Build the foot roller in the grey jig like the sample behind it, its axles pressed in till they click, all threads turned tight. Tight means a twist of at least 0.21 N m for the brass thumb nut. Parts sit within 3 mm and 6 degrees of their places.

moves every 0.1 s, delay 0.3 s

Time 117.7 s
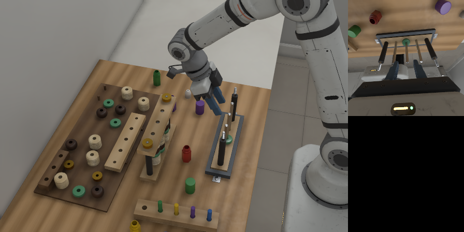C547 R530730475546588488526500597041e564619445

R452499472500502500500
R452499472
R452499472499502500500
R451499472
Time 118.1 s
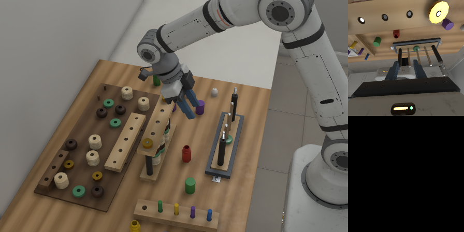C547 R510726466546588487528500596041e555623442

R452499472
R452499472500501500500
R452500472500502500500
R451500472500502501500
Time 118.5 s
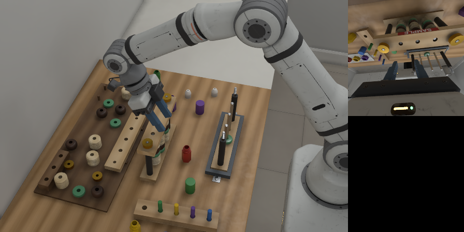C547 R489726453546588486530500595046e542631439

R452500472500502501500
R453502472
R454507474500502500500
R460519478
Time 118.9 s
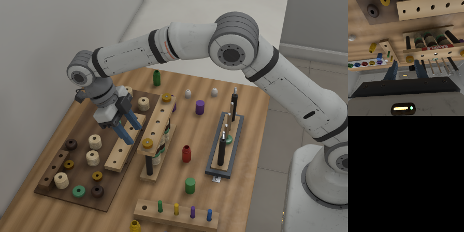C547 R469725441546588485532500595046e529643434

R470531483
R481543489
R488549493
R493549496
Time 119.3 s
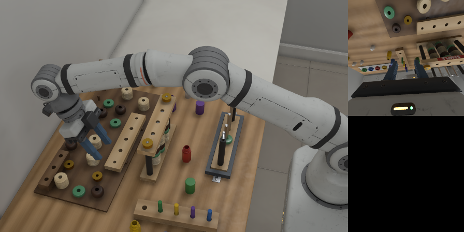C547 R451729430545588484534499594046e516663430

R495543497
R497531498
R499519499
R500508500
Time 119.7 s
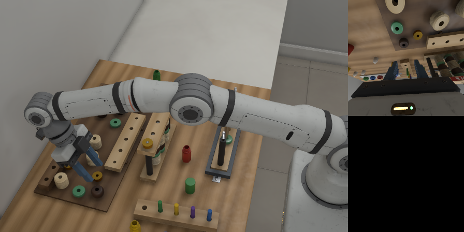C547 R444748427545588484534500594046e509679428

R500502500
hold
hold
R501504500
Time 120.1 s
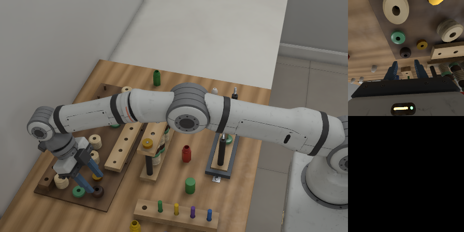C547 R444757426545588484534500594046e508685428

R502510500
R503518499
R502522499
R501520499
R501514500
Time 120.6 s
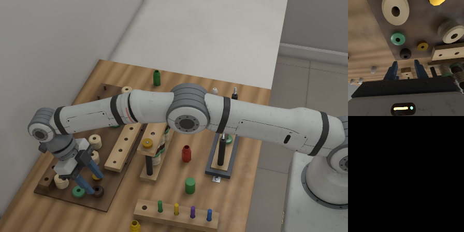C547 R444759426545588484534500594046e508685428

R501507500
hold
hold
R500499500500500500460
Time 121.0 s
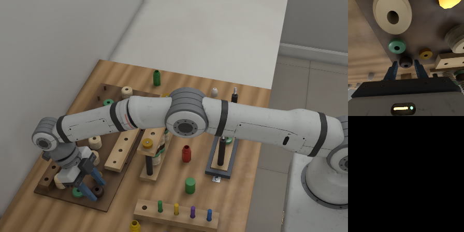C547 R444767426545588484534500594046e507688428

R500499500500500500460
R500500500500500500460
R500500500500500500490
R500500500500500500490
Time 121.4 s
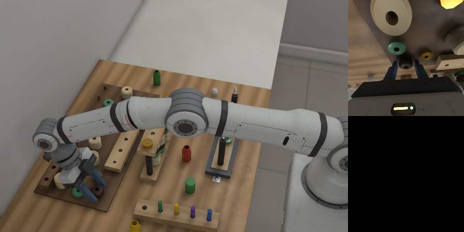C547 R445768426545588484534500594043e507688428

R500500500500500500490
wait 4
R500494500
R500485500
R502471501
R504459502
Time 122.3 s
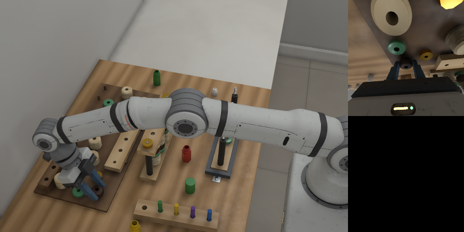C547 R444768426545588484534500594036e507689428

R508450504
R514446507
R522448512500499500500
R530453516
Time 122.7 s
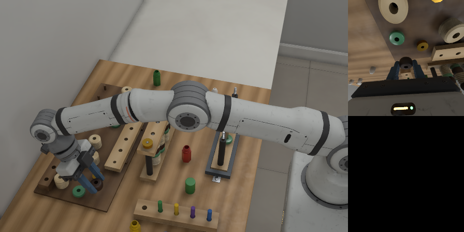C547 R445757426545588484534500594036e508681428

R537461520
R543469523500498499500
R547478526
R550486527500498500500
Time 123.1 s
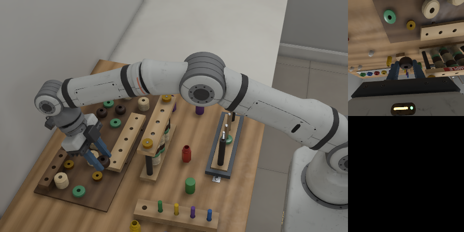C547 R453736431545588484533500594036e517661430

R551493528
R552497528500498499500
R552499528
R551500528500498500500
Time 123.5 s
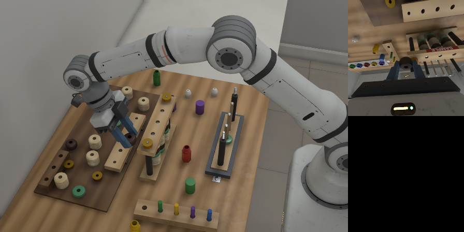C547 R472726441545588485531500595036e531641434

R551500528
R552500528
R551500528501499499500
R551500528501498499500
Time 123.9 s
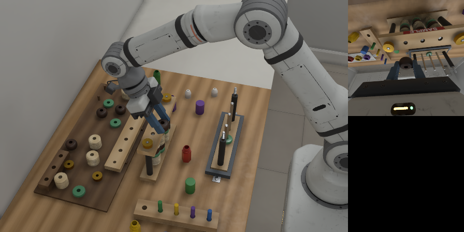C547 R494725453546588486529501596036e546629438

R551502526500498500500
R551506524500498500500
R547511519
R540514514
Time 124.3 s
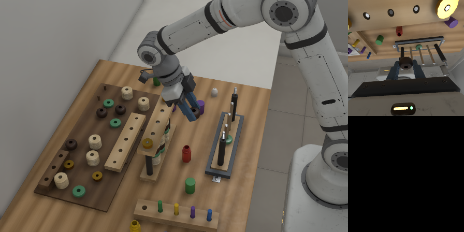C547 R515726465546588487527500596036e559621441

R528513509
R517509505
R508504502
hold
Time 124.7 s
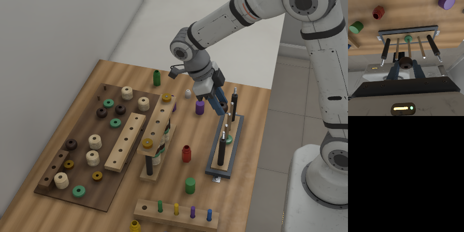C547 R535730473546588487526500597036e568617443

R500500500
hold
hold
hold
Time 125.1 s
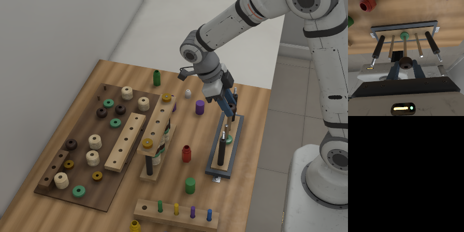C547 R540732475546588488526500597036e569617444

R500504499
R500509499
R500516500
R500523501
R500534500
R500543500
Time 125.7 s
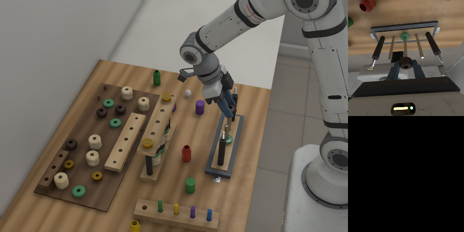C547 R540734474546588488526500597036e568617445

R500545500
R500541500
R500530500
R500519500500500500510
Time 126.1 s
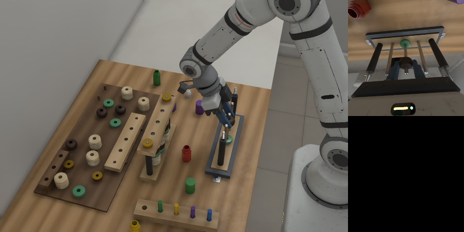C547 R540747474547588488526500597036e560623450

R500508500500500500505
hold
hold
hold
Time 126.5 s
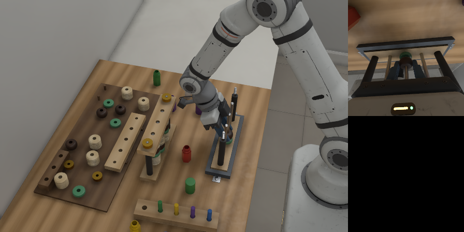C547 R540761475547588487526500597036e552629455

R500500500
hold
hold
R500494500
R500487500
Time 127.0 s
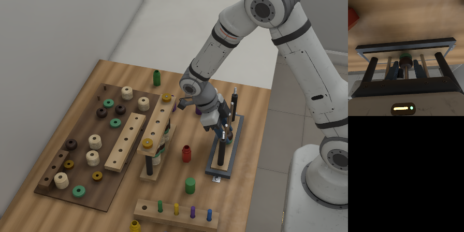C547 R540762475547588488526500597041e552630455

R499476500
R497466501
R492456502
R487452504
R477455508500500500500
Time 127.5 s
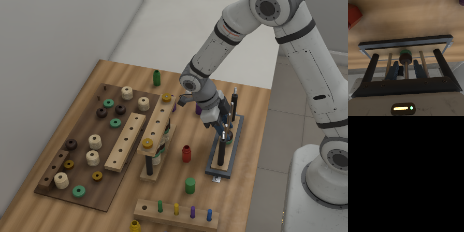C547 R539756475547588488526500597041e555627453

R468463513500500500504
R460474519
R456484525
R454491529
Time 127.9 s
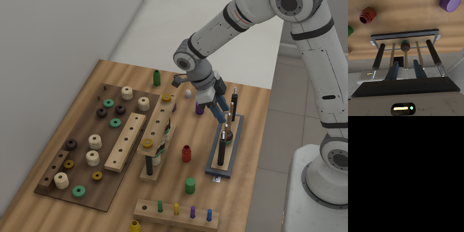C547 R534738476546588488526500597041e563621448

R455494530
R455494529
R455494529
R455495529
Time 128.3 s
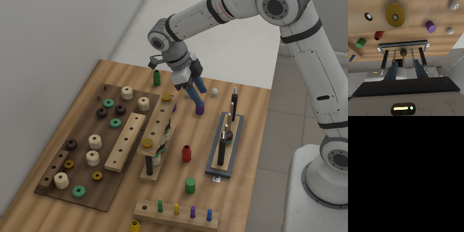C547 R516729486546588488526500597045e555626452

R455496530
R455499530
R457504529
R463517524
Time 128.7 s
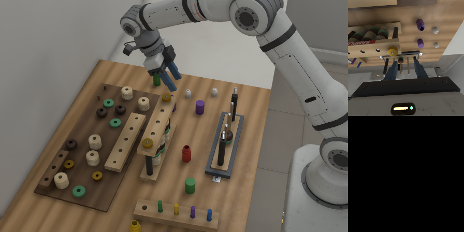C547 R497726498547588488526500597045e543639459

R472531519
R482544512
R490549507
R494547504
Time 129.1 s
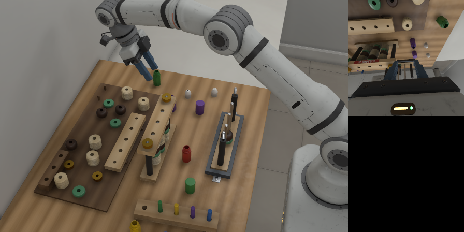C547 R480728509546588487526500597045e530660468

R496541503
R497529502
R499518501
R500508500
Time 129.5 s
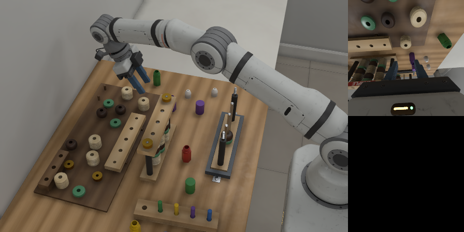C547 R474747513547588488526500597045e524677471

R500502500
hold
hold
R500505501
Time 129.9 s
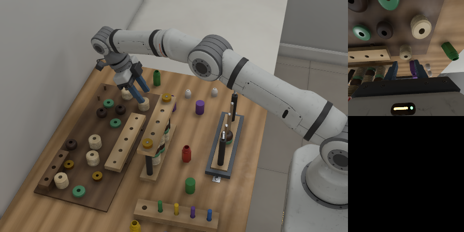C547 R473756513547588488526500597045e523683472

R499511501
R499515501
R500514500
R501508500
hold
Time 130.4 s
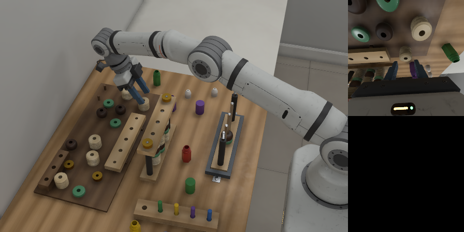C547 R473759514546588488526500597045e522684472

R500500500
R500500500500500500460
R500500500500500500460
R500500500500500500460
R500500500500500500463
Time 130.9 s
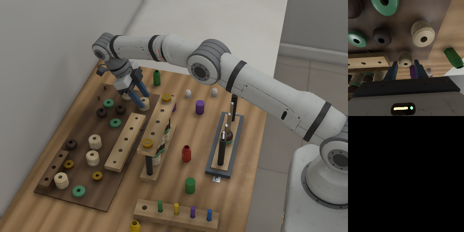C547 R473762514546588488526500597045e522687473

hold
hold
hold
hold
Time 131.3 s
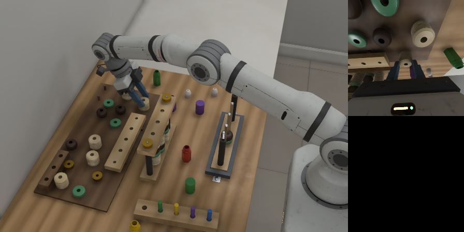C547 R473762514546588488526500597036e522687473

R501494500
R501486500
R503472499
R506461497
R514453494
R524452490
R534458486
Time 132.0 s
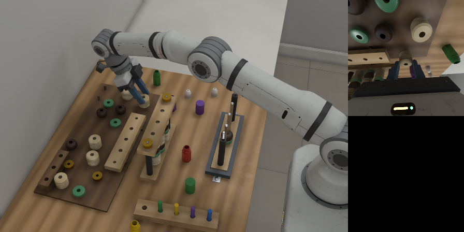C547 R473757514546588488526500597036e523683472

R542466482
R548475480
R551480479
R551483479
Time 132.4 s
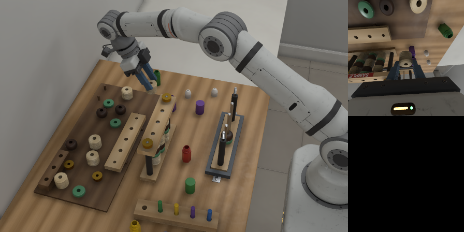C547 R482738510546588488526500597036e531660468

R551484478
R551484478
R551484479
R551488479
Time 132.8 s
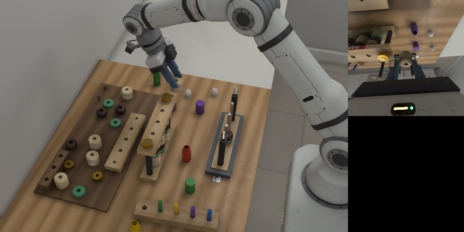C547 R503729502546588488526500597036e546637461

R550494480
R546502482
R540508485
R528510489
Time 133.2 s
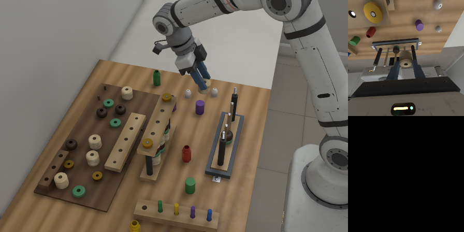C547 R524723493546588488526500597036e561623452

R516508494
R507504498
hold
hold
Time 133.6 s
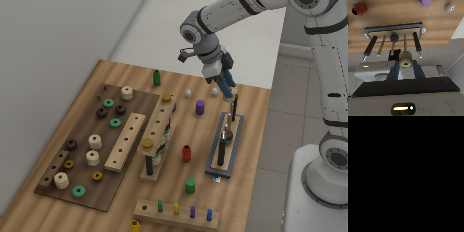C547 R541726486546588488526500597036e571617447

hold
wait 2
R500504500
R500510500
R500517501
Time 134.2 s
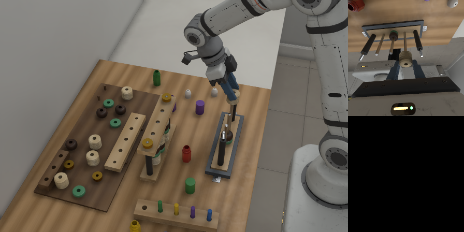C547 R543727486546588488526500597036e572616447

R500523501
R500534500
R500543500
R500546500
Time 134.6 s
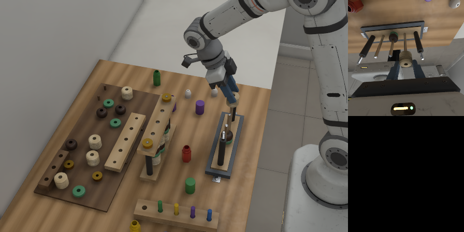C547 R543731486546588488526500597036e570618449

R500542500
R500531500
R500519500500501500510
R500508499500500500505
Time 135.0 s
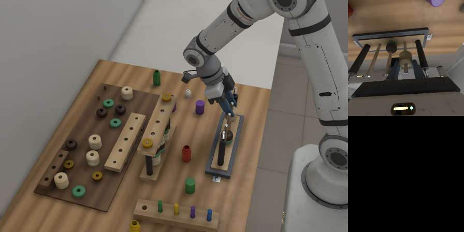C547 R543747486547588488526500597036e562624456

R500502500
R500500500
hold
hold
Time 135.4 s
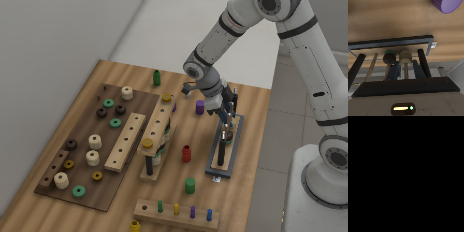C547 R543757486547587487526500597042e557629460

hold
hold
R500494500
R500486500
R498473500
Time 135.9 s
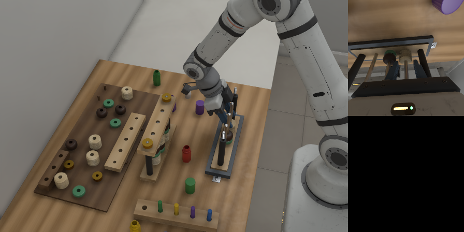C547 R543757486547588488526500597041e557629460

R496461501
R490452503
R483450504500501500500
R471456503500503500500
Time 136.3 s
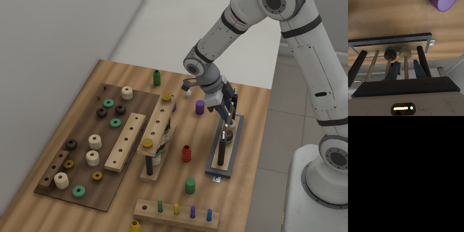C547 R542751486547588488526500597041e560626457

R459466499500505500504
R450480492499510500500
R446492485499515499500
R445498481500517499500
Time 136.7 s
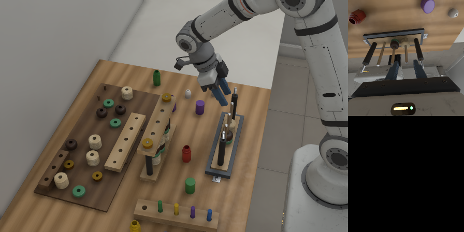C547 R535731487546588487527500596041e565620451

R444499480500517500500
R444499480500517500500
R444500480500517500500
R444500480500517500500
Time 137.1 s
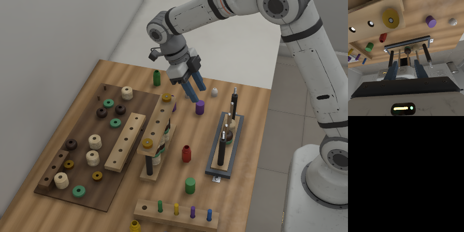C547 R511725481543588478547499588045e553628452

R444499480500517501500
R444499481500517501500
R443500481499517500500
R443500481499518500500
